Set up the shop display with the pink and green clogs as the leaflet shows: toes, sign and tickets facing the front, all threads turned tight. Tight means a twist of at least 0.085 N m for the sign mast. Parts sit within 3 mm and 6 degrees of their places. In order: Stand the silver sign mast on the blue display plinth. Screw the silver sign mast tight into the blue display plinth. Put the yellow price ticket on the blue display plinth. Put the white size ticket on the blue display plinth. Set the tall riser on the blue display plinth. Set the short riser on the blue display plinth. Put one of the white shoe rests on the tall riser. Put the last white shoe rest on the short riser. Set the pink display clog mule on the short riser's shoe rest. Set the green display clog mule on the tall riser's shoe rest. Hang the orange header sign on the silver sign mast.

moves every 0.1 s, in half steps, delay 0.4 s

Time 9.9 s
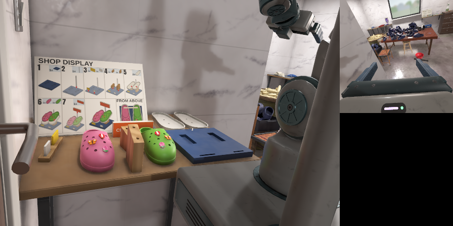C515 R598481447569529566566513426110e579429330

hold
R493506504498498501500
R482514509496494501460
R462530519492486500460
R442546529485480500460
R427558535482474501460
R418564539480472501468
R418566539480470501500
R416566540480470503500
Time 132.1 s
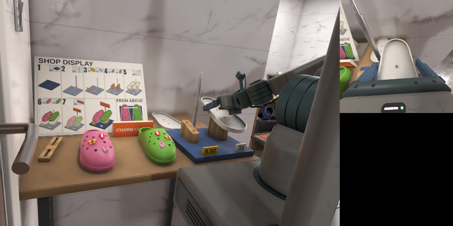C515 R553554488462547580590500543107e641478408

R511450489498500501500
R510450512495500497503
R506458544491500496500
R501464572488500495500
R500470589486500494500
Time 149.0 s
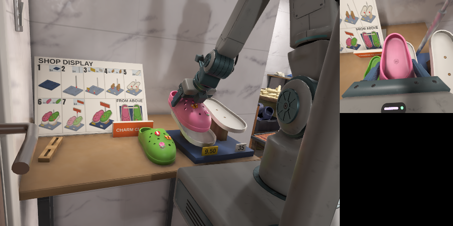C515 R519549465470569566591500542083e564431394

hold
hold
hold
hold
R500502500
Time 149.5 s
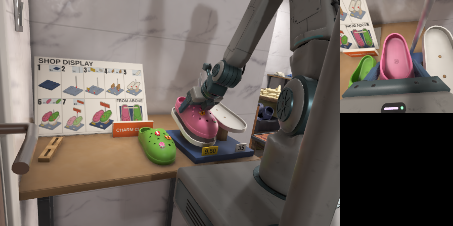C515 R525555469469568566591500542083e569435404

R499504502502500499500e510508514
R497508503e514510519
R499510502e511510518
R498508501
R499508502
R499510502
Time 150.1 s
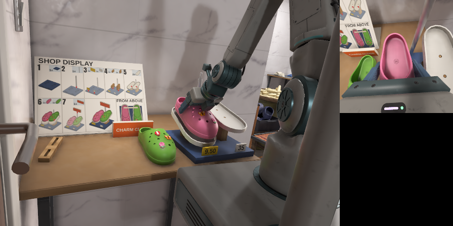C515 R524555469470568567591499542083e570436405

R499510502
R501508502
R501508502
R500508500
R500500500500500500500
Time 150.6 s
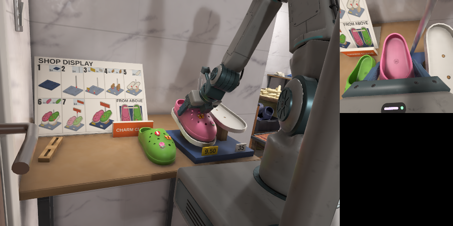C515 R524558470470568567591499542083e571438409

hold
hold
hold
hold
hold
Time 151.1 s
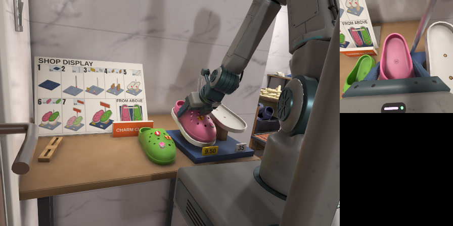C515 R524559470469568567591499542083e572439411

R500500500500500500510
hold
hold
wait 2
R500492500
R500480500
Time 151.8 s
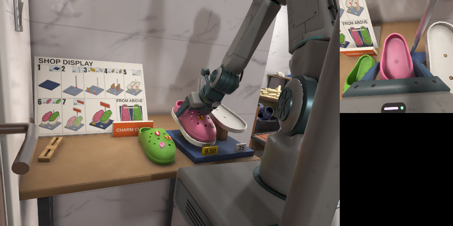C515 R524559470469568567591499542093e572439411

R499460498
R497444497500500500506
R482442486
R464450475
R444464462499500498500
R430480449497500497500
R427502439493500496500
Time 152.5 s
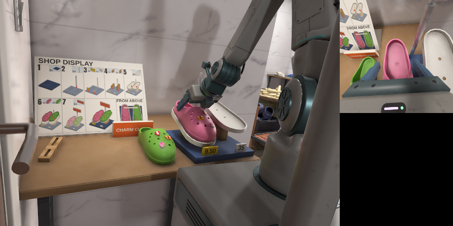C515 R524551470469568567591499542095e571434402

R432524436486502494500
R442550441481502493500
R450570447479500491500
R462582461481500493500
R470584473484502494500
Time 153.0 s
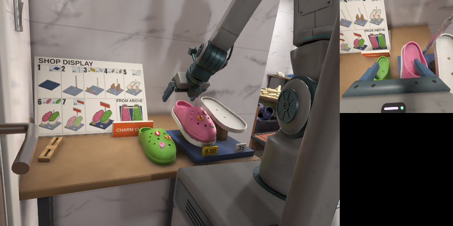C515 R508544458470570565591499543099e562429388

R481568484488502495500
R487544491493500496500
R495520495
R499506498
hold
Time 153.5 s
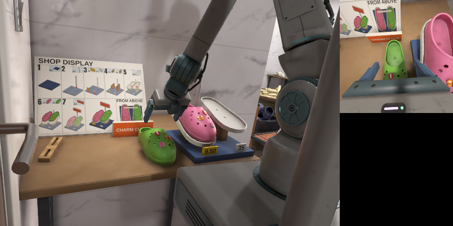C515 R496562446476582553591500541099e549436401

hold
hold
R497506503
R496512507
R494522514499500502500
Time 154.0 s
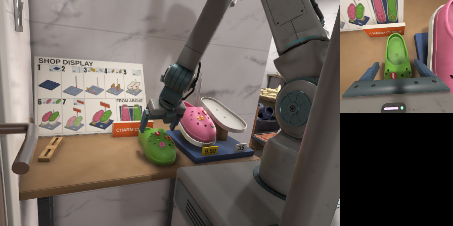C515 R495568445478584550591499541099e546440406

R495532520
R493534521
R491532519500498500500
R492528517
R494526516
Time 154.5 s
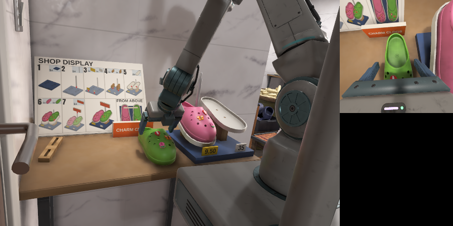C515 R493571447477584550591500541099e545442410

R495518512
R497510505
R499504502
hold
hold
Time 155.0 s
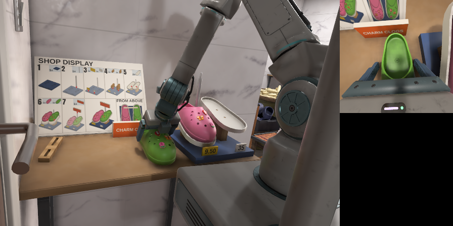C515 R491580452477584549591500542099e543450419

R502500499500500500460
R502500499500500500460
R500500500500500500460
R500500500500500500490
R500498500500500500490
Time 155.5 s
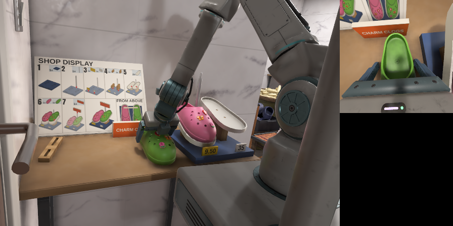C515 R491580452477584549591500542096e542452420

R500490500500500500490
R500476500
R503454497
R507436496501500502500
R521422492502500501500
R532416489504500501500
R539410485505500503500
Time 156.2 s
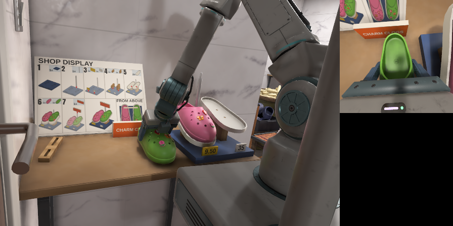C515 R491578452477584549591500542083e543450418

R543408482505500503500
R547410481504500501500
R547414483504500501500
R551420490505500503500
R555430495505500503500
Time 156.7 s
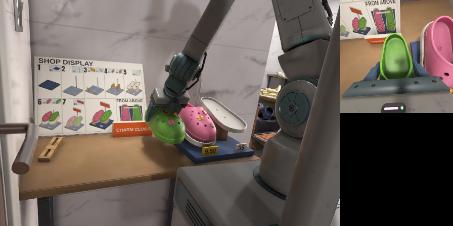C515 R497557450475582552591501542083e552434398

R554446502504500501500
R550460507504500501500
R551470511e538498467
R558474515502500499500e549500480
R567476519502500501500e558502486
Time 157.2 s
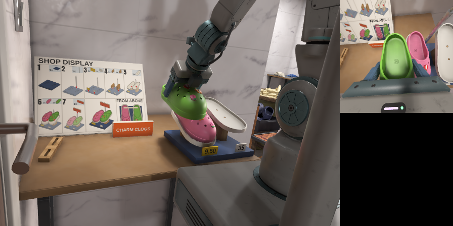C515 R511535446473579555590501543083e564425367

R575482525502500501500
R577486531502500501500
R579494536504500501500
R575504546504500501500
R564512551504500501500
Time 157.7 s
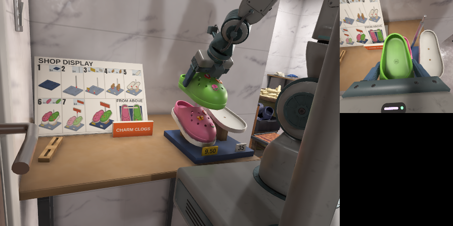C515 R526526449472576558591501542083e575424357

R547518551504502501500
R534522547504502501500
R525524545504500501500
R521524544504500501500
R518524543505502503500
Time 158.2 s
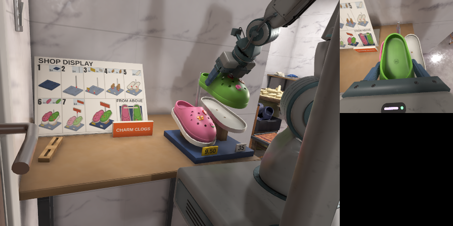C515 R545526460471574561590500543083e590426363

R513524540
R513524538502500501500e510514551
R513530540504500501500e514518556
R511542539
R504540530
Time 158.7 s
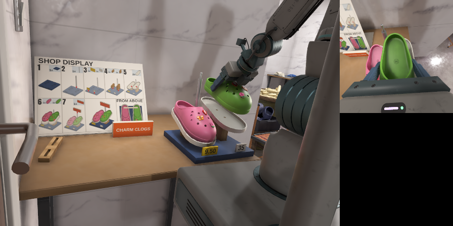C515 R551532472470571564590500543083e589428377

R500530515
R501516504
R500506500
hold
hold
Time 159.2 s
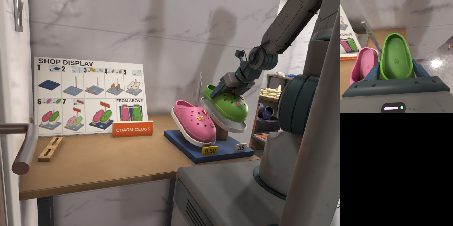C515 R554542483469569566590500543083e591432392

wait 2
R501502502502500501500
R501506504504500501500
R501508504
R501510502
R498510501
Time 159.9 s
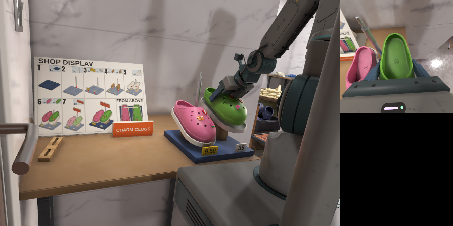C515 R554544483469569566590500543083e590433395

R499510502
R499508502
R499508502
R501508502
R501508502
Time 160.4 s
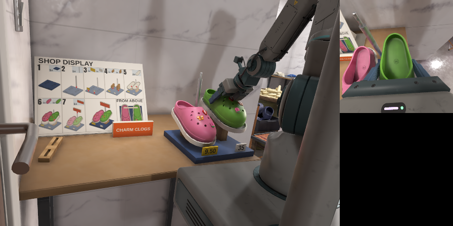C515 R554546484469567567590499543083e590434398

R500500500
hold
hold
hold
hold
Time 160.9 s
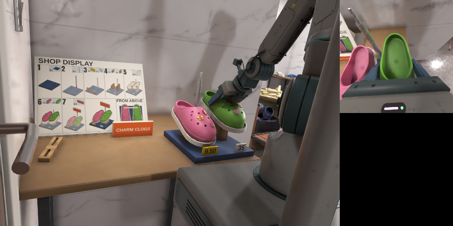C515 R554548485469567567590499543083e591436400

hold
R500500500500500500510
hold
hold
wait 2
R500492500
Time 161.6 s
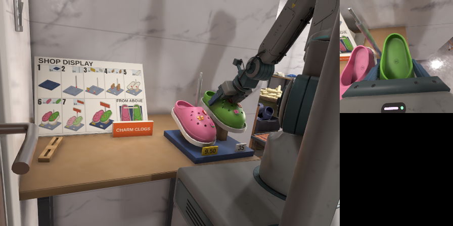C515 R554548485469567567591499543093e590435400

R500482500
R499464498
R499444498
R493430491499508498500
R485424483499516498460
R472422473500524500460
R469420463502532499460
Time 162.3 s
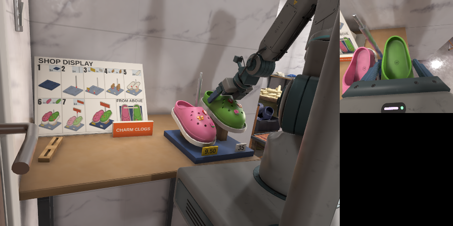C515 R554544484469567567590499543093e590434396

R467428462502534499500
R464446466500532500500
R468462474500530500500
R458472476500532500500
R441480475502534499500
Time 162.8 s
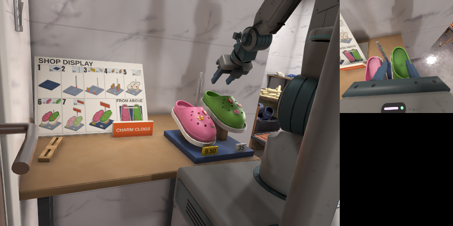C515 R549524479481568571596499526039e573425373

R430498480502538499500
R423518486500538500500
R417534492500538500500
R413544493500538500500
R409550494502538499500
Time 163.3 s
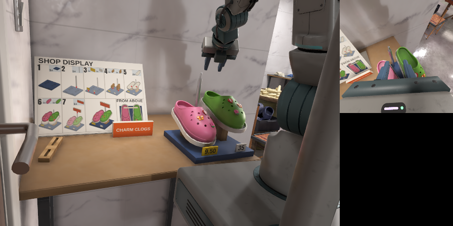C515 R537514470503567574600499497038e542428352

R410552496502538499500e426554531
R412556497500536500500e438550544
R415556499501536502500e444550553
R415560499501534502500e446554561
R415562501500534500500e451556570
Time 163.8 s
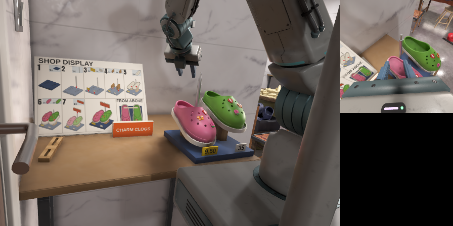C515 R514523467529567569593499462038e512444350

R418566504500534500500e455564579
R419570506501534502500e461572583
R421572507501532502500e464580587
R422572509500530500500e469592590
R424572509502530499500e473606589
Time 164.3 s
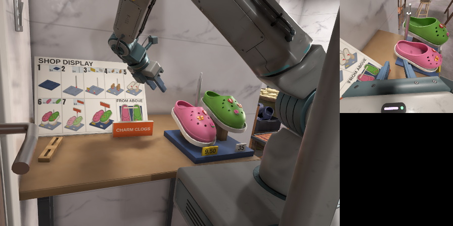C515 R490540466550567555575499434038e496459365

R427570508502530501500e479618589
R443556505501522502500e490602575
R464538506500514500500e503576555
R482516503500506500500e502542529
R494506502
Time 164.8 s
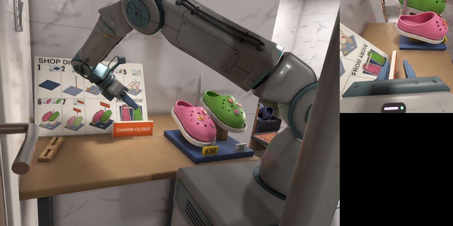C515 R469559468564566538551499414038e487483388

R498500501501500502500
R500500500
hold
hold
R505504503
